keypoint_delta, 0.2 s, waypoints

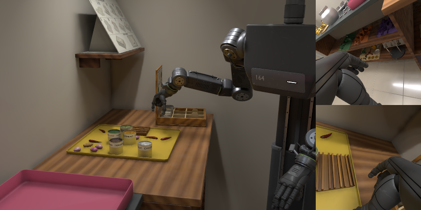R 3 411 1547, -14 98 -11, -63 0 78, 45, tips 13 0 105, 13 78 105, 5 37 62, -8 34 55, -18 33 50. L 384 518 897, 0 100 -1, 86 0 51, 81, tips 13 10 103, 18 -89 104, 3 -90 105, -11 -90 102, -24 -88 86. Base. Camera 521, 0 24 97, 100 0 0

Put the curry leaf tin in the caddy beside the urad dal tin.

R450503451491497488487497497t500499500i500500500m500500500r500500500l500500500 L500500500500500500500500500 B500500500
